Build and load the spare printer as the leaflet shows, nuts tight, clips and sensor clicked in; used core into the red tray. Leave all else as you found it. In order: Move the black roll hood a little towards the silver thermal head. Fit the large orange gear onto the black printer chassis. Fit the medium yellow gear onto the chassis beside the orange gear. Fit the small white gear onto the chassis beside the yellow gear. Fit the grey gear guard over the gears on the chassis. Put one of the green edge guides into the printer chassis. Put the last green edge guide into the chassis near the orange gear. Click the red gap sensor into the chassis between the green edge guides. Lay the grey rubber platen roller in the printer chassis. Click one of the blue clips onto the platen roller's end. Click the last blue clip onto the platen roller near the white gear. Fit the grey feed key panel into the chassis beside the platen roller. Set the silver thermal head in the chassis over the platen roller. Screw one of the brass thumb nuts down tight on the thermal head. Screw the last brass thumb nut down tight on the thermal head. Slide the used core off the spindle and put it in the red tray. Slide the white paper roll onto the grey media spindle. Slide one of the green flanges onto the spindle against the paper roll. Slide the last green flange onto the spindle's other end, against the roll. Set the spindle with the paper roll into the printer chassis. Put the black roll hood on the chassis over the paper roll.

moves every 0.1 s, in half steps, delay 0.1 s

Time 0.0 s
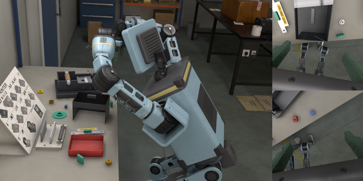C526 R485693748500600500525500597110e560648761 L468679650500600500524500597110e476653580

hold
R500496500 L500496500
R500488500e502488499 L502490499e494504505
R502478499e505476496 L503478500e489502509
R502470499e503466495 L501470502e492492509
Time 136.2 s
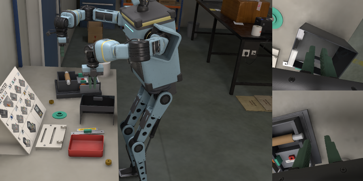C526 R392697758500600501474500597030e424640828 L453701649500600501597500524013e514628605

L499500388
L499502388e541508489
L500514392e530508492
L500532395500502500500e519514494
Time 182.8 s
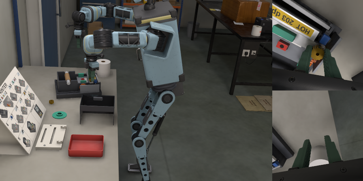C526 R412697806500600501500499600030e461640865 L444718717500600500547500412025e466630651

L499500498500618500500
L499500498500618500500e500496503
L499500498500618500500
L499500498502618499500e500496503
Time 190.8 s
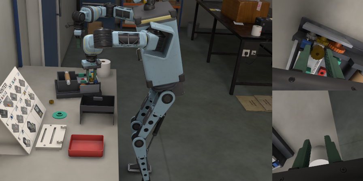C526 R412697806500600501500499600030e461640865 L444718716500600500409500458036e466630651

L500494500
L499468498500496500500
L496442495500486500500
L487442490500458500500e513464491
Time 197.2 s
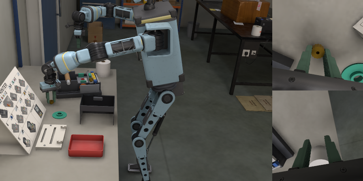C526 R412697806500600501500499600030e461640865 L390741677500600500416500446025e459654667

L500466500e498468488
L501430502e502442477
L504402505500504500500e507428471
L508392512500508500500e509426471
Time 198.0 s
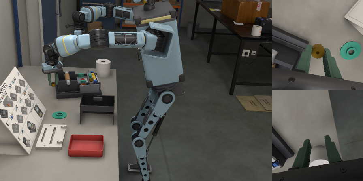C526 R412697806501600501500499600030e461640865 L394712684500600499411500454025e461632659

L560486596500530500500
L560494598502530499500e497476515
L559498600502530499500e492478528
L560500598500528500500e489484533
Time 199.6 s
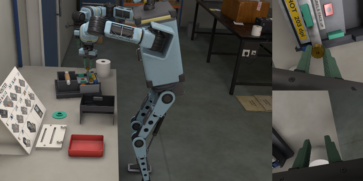C526 R412696806500600501500499600030e461639865 L434713751500600499402500521025e455623686

hold
hold
L498500501500490500500
L500502503502482499500
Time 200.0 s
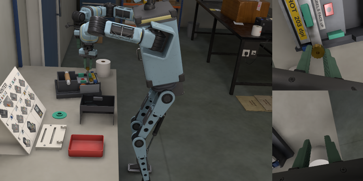C526 R412697806500600501500499600030e461640865 L435713751500600499402500521025e455623686

L501504504502478499500
L500504503500478500500
L500508500500486500500
L499510496
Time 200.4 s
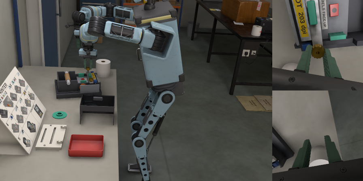C526 R412697806500600501500499600030e461640865 L435714752501600500400501506025e455624687

L499514496
L499516498
L500514500
hold
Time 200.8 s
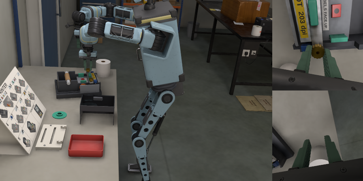C526 R412697806500600501500499600030e461640865 L435717752501600500400501504025e455626687

hold
L500506497500550500500e499504498
L500506497500598500500
L500506497500616500500e498514491
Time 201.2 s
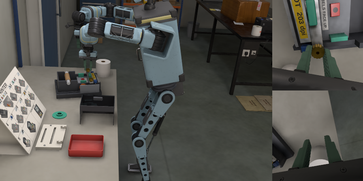C526 R412697806500600501500499600030e461640865 L435717752500600500402500518025e455626687

L500506497500620500500
L499506498500620500500e498514494
L499506498502620499500
L497506497502620499500e499514493
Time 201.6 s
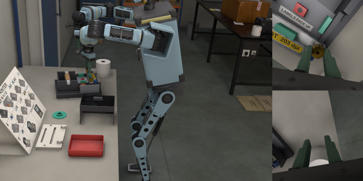C526 R412697806500600501500499600030e461640865 L435717751500600500450500587025e454628685

L497506497502620499500
L497506497500620500500e499512496
L497506500500620500500
L497506500502620499500e500510497
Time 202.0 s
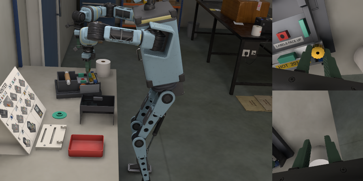C526 R412697806500600501500499600030e461640865 L435717751500600500535500594025e454631684

L497506500502618499500
L497504500502618499500
L497504500502620499500e499510496
L498504501502620499500
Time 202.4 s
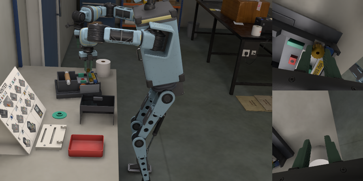C526 R412697806500600501500499600030e461640865 L435717751501600499594500533025e454633683

L498504501502620499500e499508498
L498504501502620499500
L498504501502620499500e499508498
L498504501502620499500
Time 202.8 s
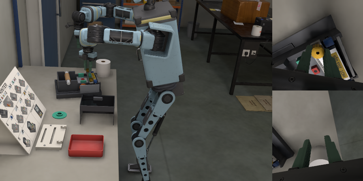C526 R412697806500600501500499600030e461640865 L434717751500600500585499448025e454635683

L500504503502620499500e500506500
L500504503502620499500
L501504502503620500500e502506499
L501504502503620500500
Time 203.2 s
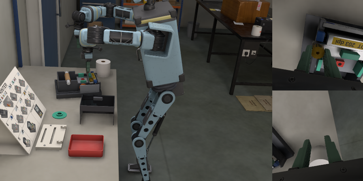C526 R412696806500600501500499600030e461640865 L434717751500600499514499401025e454636682

L501504502502620499500e500506500
L501504502502618499500
L500504500502610499500
L500504500502570499500e499502498
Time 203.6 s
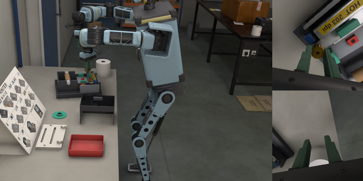C526 R412697806500600501500499600030e461640865 L434717751500600500432500426025e454637682

L500504500500526500500
L500504500500506500500
hold
hold
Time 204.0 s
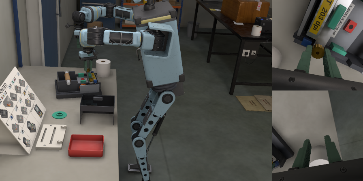C526 R412697806500600501500499600030e461640865 L434717751500600500413500451025e454637682

L500504500500500500511
hold
hold
hold
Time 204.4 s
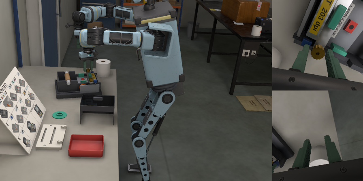C526 R412697806500600501500499600030e461640865 L434718751500600500413500451036e454637682

L500498500500492500500
L500500500500450500500
L499500498500406500500
L499500498500386500500e501494502
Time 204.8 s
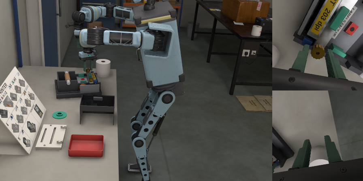C526 R412697806500600501500499600030e461640865 L434717751500600500421500438036e454637682

L500500500498384501500
L500500500498384501500
L502502499499382498500e500496503
L499500498500382500500
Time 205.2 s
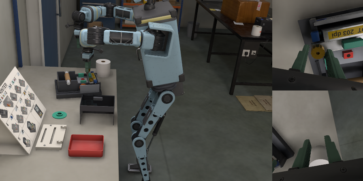C526 R412697806500600501500499600030e461640865 L434717751500600500495500400036e454637682

L500500500498382501500e500492503
L502502499500382500500
L502500499500382500500e500492503
L500500500500382500500
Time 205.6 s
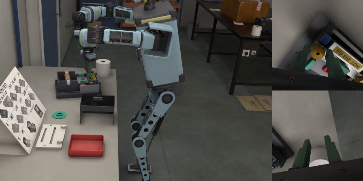C526 R412697806500600501500499600030e461640865 L434718751500600500574500433036e454635682

L500500500498382501500
L502500499497382500500e500492506
L500500500500382500500
L500500500500382500500e501490504
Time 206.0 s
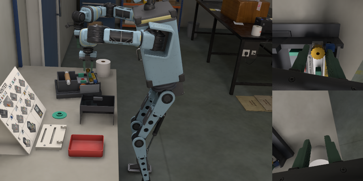C526 R412697806500600501500499600030e461640865 L435717751500600499599500515036e454634683

L503500500500382500500
L501498502498382501500e500490506
L501502502500382500500
L500502500500382500500e500490506
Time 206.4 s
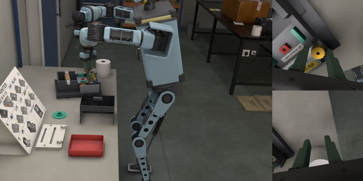C526 R412697806500600501500499600030e461640865 L435717751500600500551500586036e454632684

L499498498500382500500
L500500500500384500500e501486507
L500502500498384501500
L498500501498382501500
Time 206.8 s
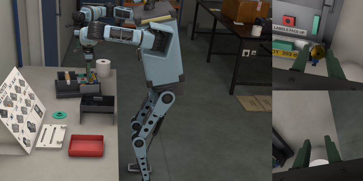C526 R412697806500600501500499600030e461640865 L435718751500600500457500590036e454629685

L500498503500382500500e502488509
L500500500500382500500
L500500500500390500500e502484509
L500502500500430500500
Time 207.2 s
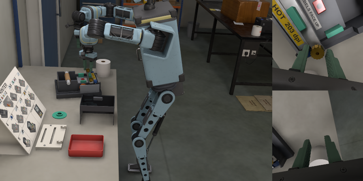C526 R412696806500600500500500600030e461640865 L434717751500600500406500535036e455627686

hold
hold
L500500500500500500500
hold
L500500500500500500464
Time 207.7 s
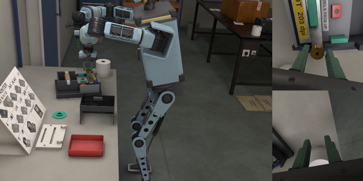C526 R412697806500600501500499600030e461640865 L434717751500600500400500504036e455626687

hold
hold
hold
L500500500500508500500
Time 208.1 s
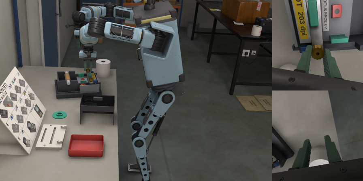C526 R412697806500600501500499600030e461640865 L435717751500600500400500504025e455626687

L500500500500550500500
L500500500500594500500
L500500500502614499500e499512493
L500500500502616499500
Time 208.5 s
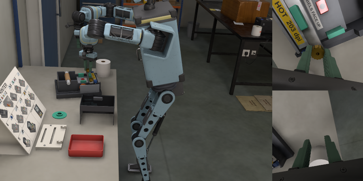C526 R412697806500600501500499600030e461640865 L435717751500600500413500549025e455627686

L500500500500618500500
L500500500500618500500e498510494
L499500498502618499500
L499500498502618499500e499508496
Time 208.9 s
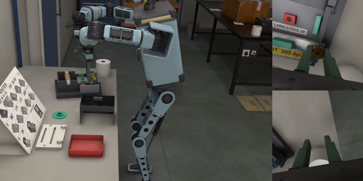C526 R412697806500600501500499600030e461640865 L435717751500600500482500598025e454630685

L499500498502618499500
L499500498500618500500
L499500498500618500500e500508497
L499500498502618499500
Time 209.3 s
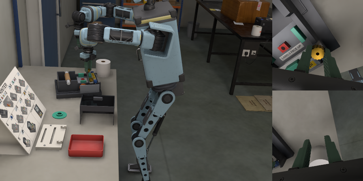C526 R412697806500600501500499600030e461640865 L435718751500600500564500576025e454632684

L499500498502618499500e500506497
L499500498502618499500
L497500500500618500500e499506498
L497500500500616500500
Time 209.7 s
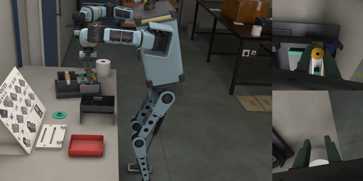C526 R412697806500600501500499600030e461640865 L435718751500600500599500488025e454634683

L497500500502616499500e500504500
L497500500502618499500
L498500501500618500500
L498500501500618500500e498504501
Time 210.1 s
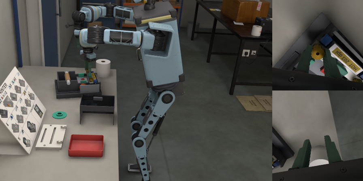C526 R412697806500600500500500600030e461640865 L435718751500600500563500423025e454635682

L498500501500618500500
L498502501500618500500e500502500
L498502501502618499500
L498502501502618499500e500502500
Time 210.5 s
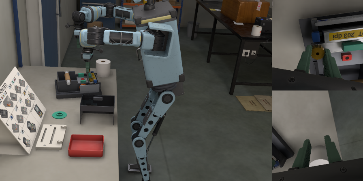C526 R412697806500600501500499600030e461640865 L434718751500600499481499402025e454636682

L498502501502618499500
L498502501503610500500
L498500501503570500500
L498500501502526499500
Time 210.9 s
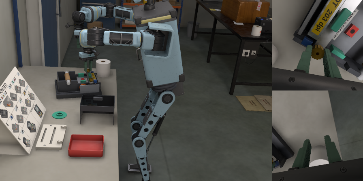C526 R412697806500600501500499600030e461640865 L435718751500600500415500447025e454638682

hold
hold
L498500501500500500511
hold
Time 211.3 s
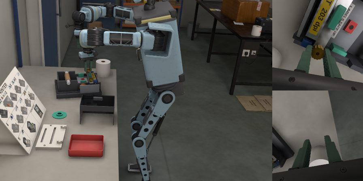C526 R412697806500600501500499600030e461640865 L434718751500600500413500451027e454638682

L501502502
Le500494503
L503500500500490500500
L500498500500450500500
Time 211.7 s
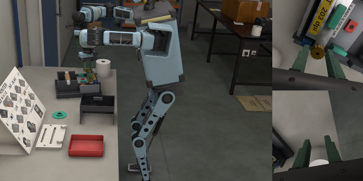C526 R412697806500600501500499600030e461640865 L434718751500600500413500451036e454638682

L499500498500408500500e500498500
L499502498500386500500
L500500500498382501500e500494503
L500500500498382501500
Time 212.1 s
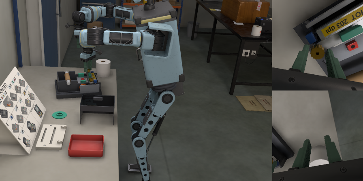C526 R412697806500600501500499600030e461640865 L434718751500600500464500407036e454637682

L500500500500382500500e500492503
L500500500500382500500
L500498500498382501500
L502500499498382501500e500494503
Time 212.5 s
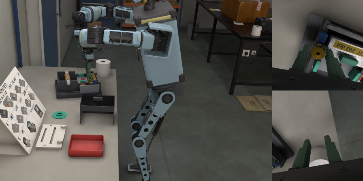C526 R412697806500600501500499600030e461640865 L434718751500600500549500413036e454636682

L502500499500382500500
L500500500500382500500e500492503
L500500500500382500500
L500500500500384500500e501492504
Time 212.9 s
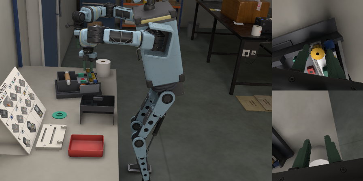C526 R412697806500600501500499600030e461640865 L434718751500600500598500482036e454635683

L502500499499384498500
L500500500497382500500e501490504
L500502500498382501500
L500498500498382501500e500490503
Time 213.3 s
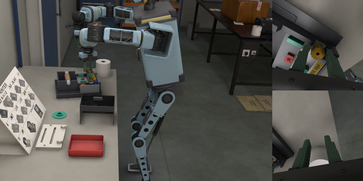C526 R412697806500600501500499600030e461640865 L435718751500600499577500564036e454633684

L500500500500382500500
L501500502500382500500e501490504
L500500500500382500500
L500500500498382501500e501486507
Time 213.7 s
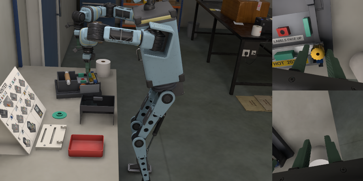C526 R412697806500600501500499600030e461640865 L435718751501600500499500600036e454632684

L500502500498382501500
L498498501498382501500e501486507
L500500500500382500500
L500500500500382500500e501486507
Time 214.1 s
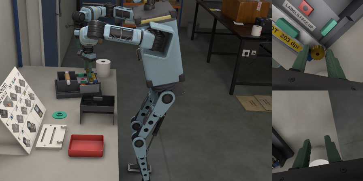C526 R412697806500600501500499600030e461640865 L435718751500600500422501563036e454629686

L500500500498390501500
L500500503498432501500
L500500500500476500500
hold
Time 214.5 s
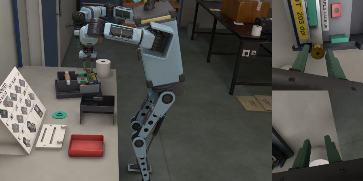C526 R412697806500600501500499600030e461640865 L435718752500600500400500505036e455627687

hold
L500500500500500500464
hold
hold
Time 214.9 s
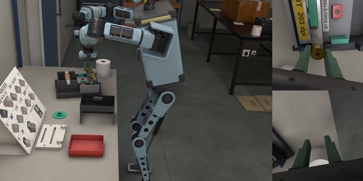C526 R412697806500600501500499600030e461640865 L435718751501600500400501504025e455627687

hold
L500500500501508502500
L500500500501550502500
L500500500500594500500e499510496
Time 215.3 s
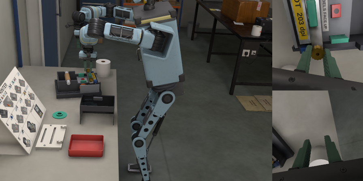C526 R412697806500600501500499600030e461640865 L435718751500600500401500511025e455627687

L500500500502614499500
L500500500502616499500e500510494
L500500500500618500500
L500500500500618500500
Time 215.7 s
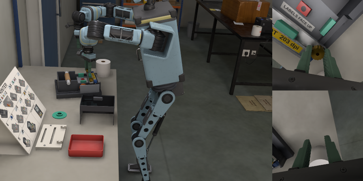C526 R412697806500600501500499600030e461640865 L435718751500600500441500581025e454629685

L500500500502618499500e499510496
L500500500502618499500
L500500500500618500500
L500500500502618499500e499508496
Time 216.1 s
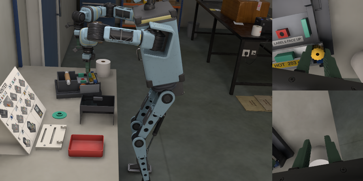C526 R412697806500600501500499600030e461640865 L435718751500600500525500597025e454632684

L499500498502618499500
L499500498500618500500
L499500498500618500500e500506497
L499500498502618499500
